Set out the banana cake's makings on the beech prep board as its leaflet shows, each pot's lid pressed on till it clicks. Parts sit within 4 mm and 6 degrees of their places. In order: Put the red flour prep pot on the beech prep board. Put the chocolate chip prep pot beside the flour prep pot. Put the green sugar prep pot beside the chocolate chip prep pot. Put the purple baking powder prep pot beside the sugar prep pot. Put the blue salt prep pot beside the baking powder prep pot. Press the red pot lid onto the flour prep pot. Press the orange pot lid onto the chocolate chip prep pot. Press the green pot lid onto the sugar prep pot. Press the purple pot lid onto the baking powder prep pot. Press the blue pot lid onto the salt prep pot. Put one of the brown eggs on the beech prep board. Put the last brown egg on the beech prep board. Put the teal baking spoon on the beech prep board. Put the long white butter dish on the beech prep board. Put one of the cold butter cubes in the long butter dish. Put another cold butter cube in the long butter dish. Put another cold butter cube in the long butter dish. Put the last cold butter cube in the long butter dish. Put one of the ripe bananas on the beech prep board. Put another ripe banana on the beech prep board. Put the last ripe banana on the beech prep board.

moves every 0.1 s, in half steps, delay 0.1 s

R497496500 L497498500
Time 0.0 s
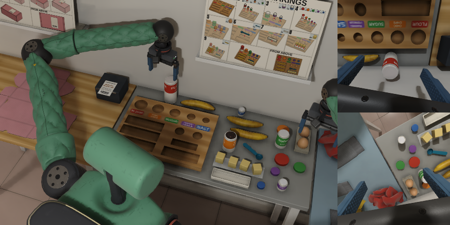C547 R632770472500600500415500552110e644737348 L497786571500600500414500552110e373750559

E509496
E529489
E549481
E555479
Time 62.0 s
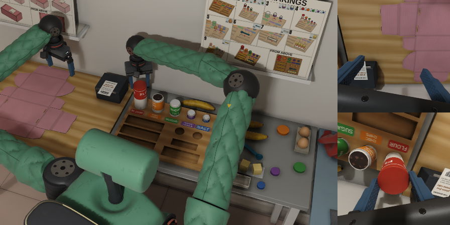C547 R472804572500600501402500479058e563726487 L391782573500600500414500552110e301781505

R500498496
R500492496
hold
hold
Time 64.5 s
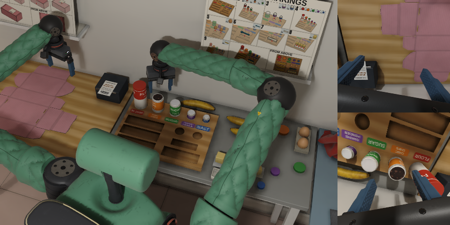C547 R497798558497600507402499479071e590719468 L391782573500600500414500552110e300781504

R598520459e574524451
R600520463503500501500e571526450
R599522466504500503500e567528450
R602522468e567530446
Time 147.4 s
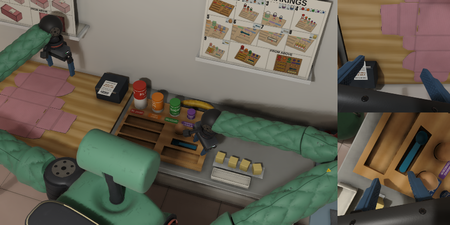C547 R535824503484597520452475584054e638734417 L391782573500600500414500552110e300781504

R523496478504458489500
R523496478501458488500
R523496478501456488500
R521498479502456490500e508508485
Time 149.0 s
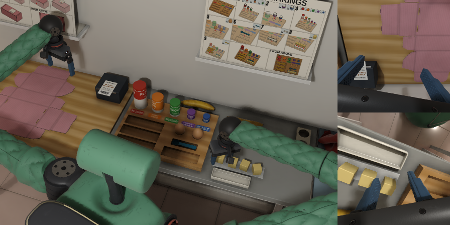C547 R555824486493599508406496467054e648745395 L391782573500600500414500552110e300781504

R523500478499456494500e506512484
R523502478497456495500e506514486
R524502480497456495500e506514486
R524504482497454495500e508512485
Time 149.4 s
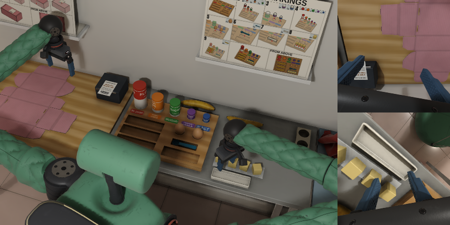C547 R561825482495600505422499438054e650747390 L391782573500600500414500552110e300781504

R524506482497456495500e506512488
R524508482497456495500e507516488
R524510482498458496500e505516487
R522512485498464496500
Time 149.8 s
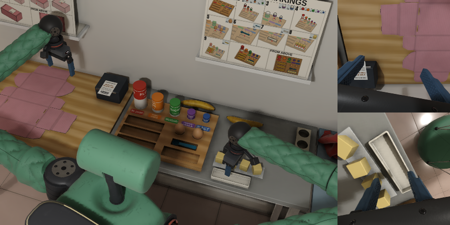C547 R566826478498600502447500415054e651750385 L391782573500600500414500552110e300781504

R518512487498472496500
R511508490497480499500
R506504495497488499500
R503502496
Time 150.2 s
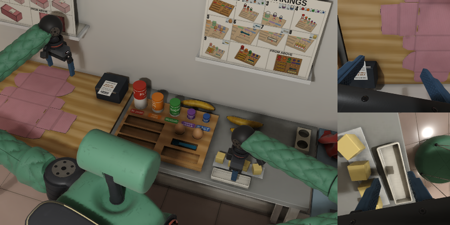C547 R570829476499600500467500405054e652753382 L391782573500600500414500552110e300781504

hold
R501498497
hold
R501498497
R498504496502500499500
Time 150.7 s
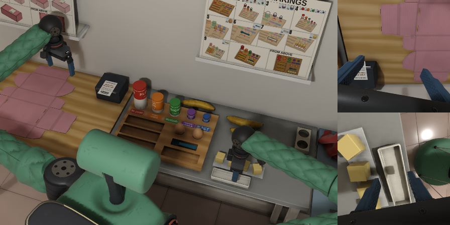C547 R570830476500600499469499405054e652753383 L391782573500600500414500552110e300781504

R497510493
R497520495
R500526496
R501524497
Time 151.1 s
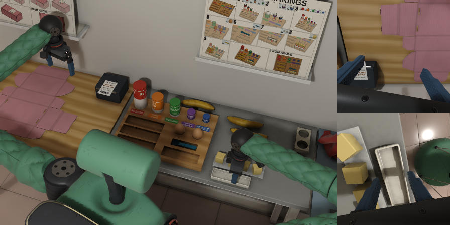C547 R569833475500600500469500405054e652754383 L391782573500600500414500552110e300781504

R501516497
R501506497
hold
R501498497503500501460
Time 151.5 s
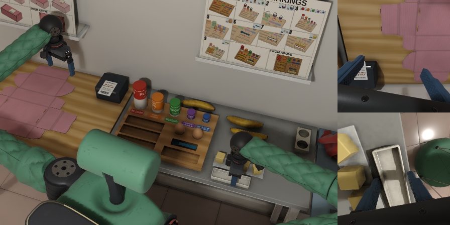C547 R570836475500600500469500405054e653757384 L391782573500600500414500552110e300781504

R499498498503500501460
R499498498500500500460
R501498497500500500490
R502498499500500500490
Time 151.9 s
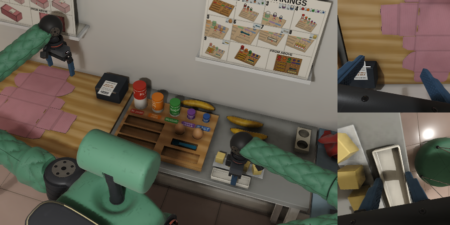C547 R569836475500600500469500405045e653757383 L391782573500600500414500552110e300781504

R501498497500500500490
hold
hold
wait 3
R501488497e496488506
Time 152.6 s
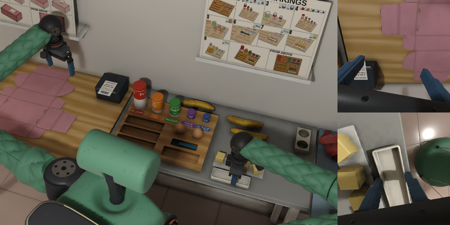C547 R569836475500600501469500405045e653757383 L391782573500600500414500552110e300781504

R499478498
R488464503
R476456509501500502500
R457452521
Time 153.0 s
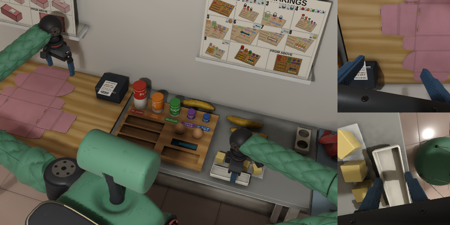C547 R568831476500600501469501405045e652754384 L391782573500600500414500552110e300781504

R438454532502500504500e478460575
R421466538e471456596
R413480540e466464610
R410492543500500500500e460470619
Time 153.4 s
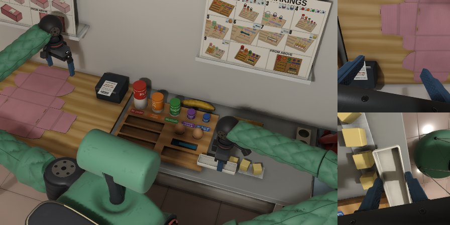C547 R553823483498600501469501405045e648745398 L390782573500600500414500552110e300781504

R410500543e451474624
R409506542500500500500e447482621
R413510540e445488616
R424512537502500499500
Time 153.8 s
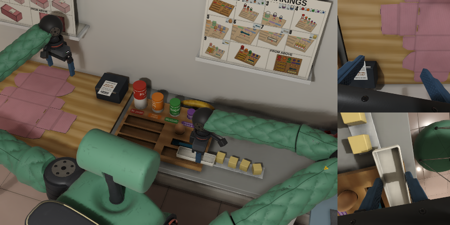C547 R533824493499600500469500405045e637738423 L391782573500600500414500552110e300781504

R439512530
R460512517500500500500
R479508508
R492502502
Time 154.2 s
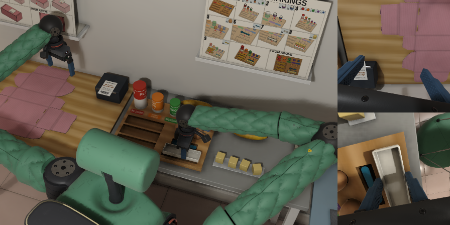C547 R521827499500600500469500405045e628737441 L391782573500600500414500552110e300781504

hold
hold
hold
R499502498
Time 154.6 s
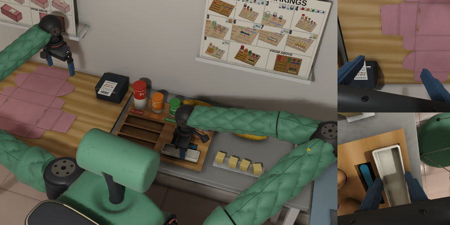C547 R520827499500600500469500405045e627738442 L391782573500600500414500552110e300781504

R499506498
R499512498
R499518498e497510512
R501516497e496508511
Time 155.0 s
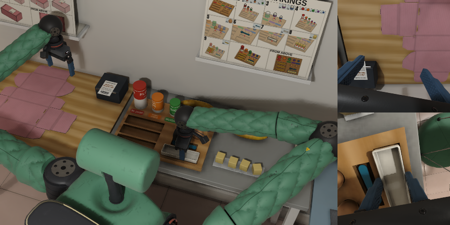C547 R520830500500600500469500405045e627739443 L391782573500600500414500552110e300781504

R500508496
R500502496
hold
hold
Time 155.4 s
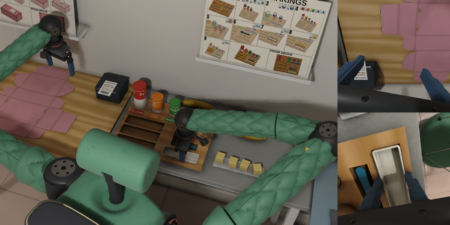C547 R520832499500600500469500405045e627739444 L391782573500600500414500552110e300781504

hold
R499498498500500500510
R499498498500500500509
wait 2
R501496497
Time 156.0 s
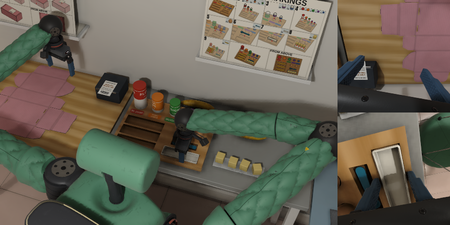C547 R520832499500600500469500405054e627740444 L391782573500600500414500552110e300781504

R501488497
R501480497
R505474497
R512472497500500500497
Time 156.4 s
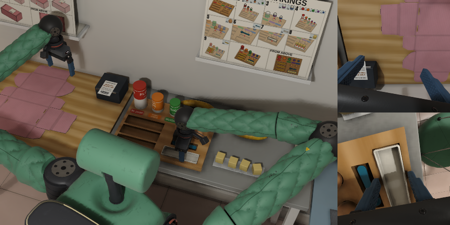C547 R520830499500600500469500405054e627739443 L391782573500600500414500552110e300781504

R530476497500502500500
R550482498e524502462
R573486496500504500500e535508443
R591488496e544516430
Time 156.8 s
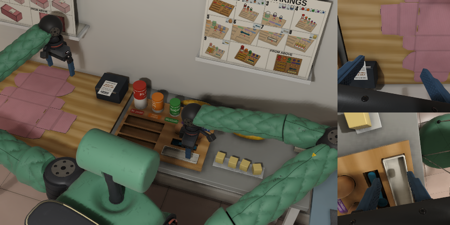C547 R528825499500600500468500405051e631738436 L391782573500600500414500552110e300781504

R599494494500504500500e544524425
R598498495e538524431
R585504497502504499500e529524444
R569508496e521520456
